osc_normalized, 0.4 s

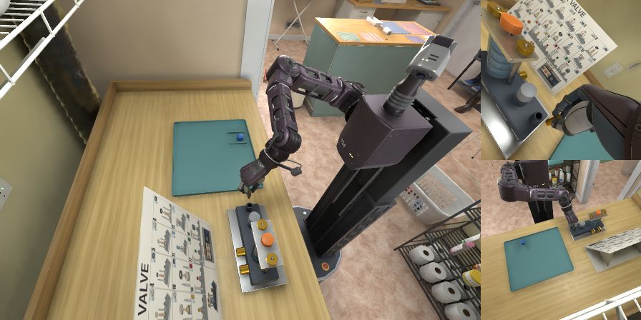R 505 115 120, 0 0 -100, 95 31 0, 4, tips 13 32 104, 20 47 105, 5 49 105, -9 36 47, -19 35 43. Base. Camera 655 484 723, -18 -63 -76, -98 17 9

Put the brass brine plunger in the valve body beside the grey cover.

[0.000, 0.114, -0.019, -0.006, -0.003, 0.015, 1.00, 0.000, 0.000, 0.000, 0.000, 0.000, 0.000, 0.000, 0.000, 0.000, 0.000, 0.000, 0.000, 0.000, 0.000, 0.000, 0.000, 0.000, 0.000]
